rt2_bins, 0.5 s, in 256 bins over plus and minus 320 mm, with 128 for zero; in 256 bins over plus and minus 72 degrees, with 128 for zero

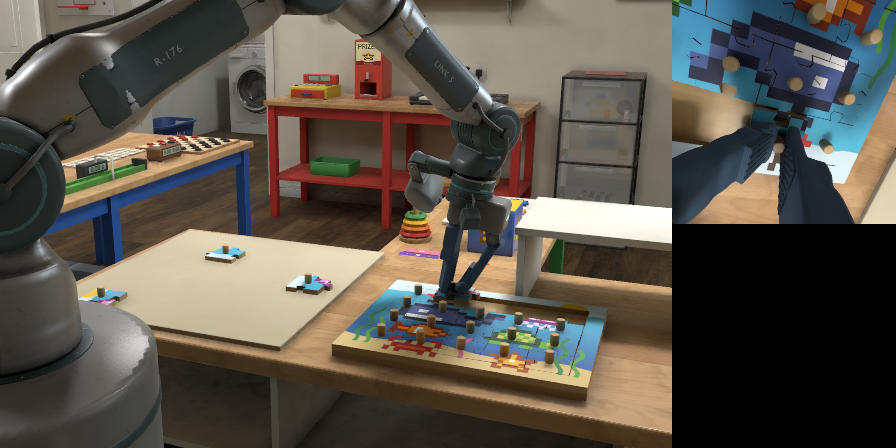R 640 -235 43, -2 16 -99, -11 98 17, 9. Base. Camera -434 -660 461, 83 49 -27, 50 -86 0

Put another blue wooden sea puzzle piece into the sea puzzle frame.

0 127 128 127 129 128 126 255 128 128 128
